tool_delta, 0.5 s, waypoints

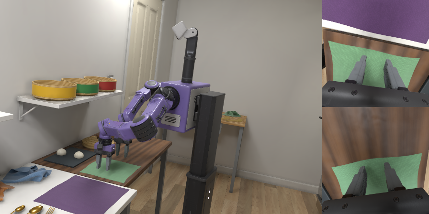R -159 605 1656, 0 100 0, 96 0 -28, 41. L -226 604 1440, 0 100 0, -96 0 28, 41. Base. Camera 1457, 2 18 98, 99 -11 0

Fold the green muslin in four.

R499498540500500500500 L501500540500500500500
